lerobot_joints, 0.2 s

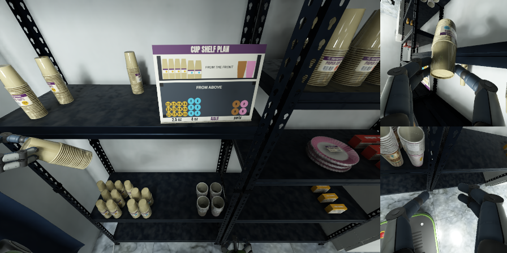R joints -5 -46 127 25 -48 70, 308 -216 757, 60 -32 -73, -11 -94 32, 55, tips 0 -37 146, 12 35 146, -12 36 146. L joints 69 44 136 79 -109 -106, 376 412 1327, 56 -72 -42, 79 62 -1, 41, tips 0 28 145, 12 -30 146, -12 -29 147. Torso joints 579. Base. Head 0 38. Camera 117 2 1597, 79 0 -62, 0 -100 0
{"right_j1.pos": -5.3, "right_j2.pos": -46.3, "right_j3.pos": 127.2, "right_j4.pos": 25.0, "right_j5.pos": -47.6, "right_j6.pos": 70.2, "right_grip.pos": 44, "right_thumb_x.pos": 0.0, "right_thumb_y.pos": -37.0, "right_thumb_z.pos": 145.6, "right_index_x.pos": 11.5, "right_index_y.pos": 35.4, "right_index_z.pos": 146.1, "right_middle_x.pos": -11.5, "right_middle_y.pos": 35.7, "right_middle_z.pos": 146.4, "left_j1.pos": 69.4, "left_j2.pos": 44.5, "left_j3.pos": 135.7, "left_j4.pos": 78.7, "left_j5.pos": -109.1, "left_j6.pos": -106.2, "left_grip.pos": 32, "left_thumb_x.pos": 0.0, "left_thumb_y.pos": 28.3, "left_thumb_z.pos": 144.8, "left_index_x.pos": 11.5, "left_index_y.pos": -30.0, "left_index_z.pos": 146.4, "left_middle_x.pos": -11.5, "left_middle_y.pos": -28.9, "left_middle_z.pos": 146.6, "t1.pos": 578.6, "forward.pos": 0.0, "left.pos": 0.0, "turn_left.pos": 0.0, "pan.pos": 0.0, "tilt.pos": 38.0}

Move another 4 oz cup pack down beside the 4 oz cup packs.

{"right_j1.pos": -5.3, "right_j2.pos": -46.3, "right_j3.pos": 127.2, "right_j4.pos": 25.0, "right_j5.pos": -47.5, "right_j6.pos": 70.1, "right_grip.pos": 44, "right_thumb_x.pos": 0.0, "right_thumb_y.pos": -36.9, "right_thumb_z.pos": 145.6, "right_index_x.pos": 11.5, "right_index_y.pos": 35.8, "right_index_z.pos": 146.2, "right_middle_x.pos": -11.5, "right_middle_y.pos": 35.5, "right_middle_z.pos": 146.4, "left_j1.pos": 64.3, "left_j2.pos": 33.5, "left_j3.pos": 139.6, "left_j4.pos": 66.2, "left_j5.pos": -109.6, "left_j6.pos": -110.0, "left_grip.pos": 20, "left_thumb_x.pos": 0.0, "left_thumb_y.pos": 14.2, "left_thumb_z.pos": 140.5, "left_index_x.pos": 11.5, "left_index_y.pos": -16.5, "left_index_z.pos": 143.4, "left_middle_x.pos": -11.5, "left_middle_y.pos": -16.3, "left_middle_z.pos": 143.6, "t1.pos": 578.7, "forward.pos": 0.1, "left.pos": 0.0, "turn_left.pos": 0.0, "pan.pos": -0.1, "tilt.pos": 38.0}
